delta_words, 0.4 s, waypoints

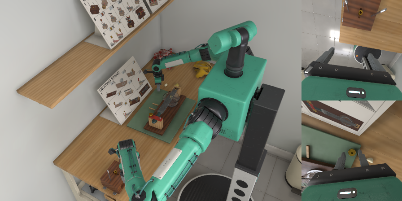R -23 1440 1626, 0 100 0, -1 0 100, 40. L -170 1282 804, 1 100 0, 51 0 86, 110. Base. Camera 1483, -4 69 72, 100 6 0

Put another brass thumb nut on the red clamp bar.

R down 22 tipaway 0 L right 0 tipaway 0 B500500500
